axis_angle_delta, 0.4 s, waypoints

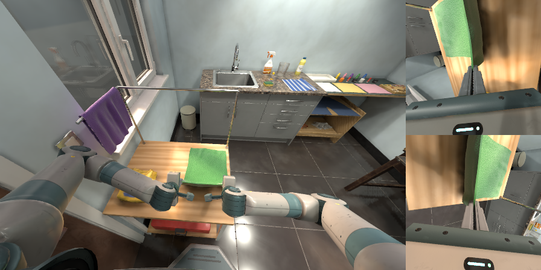R 455 -84 952, 60 0 -80, 80 -1 60, 3. L 456 150 951, 60 0 -80, -80 1 -60, 3. Base. Head 4 45. Camera 136 6 1629, 70 5 -71, 7 -100 0

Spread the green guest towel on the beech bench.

right position: -4.3 0.1 -4.4; rotation: -0.40 -0.91 0.08 0.7; gripper: 0.0
left position: -4.2 0.1 -4.4; rotation: -0.56 -0.83 -0.02 0.5; gripper: 0.0
base: 0.0 0.0 0.0
head: 0.0 0.1
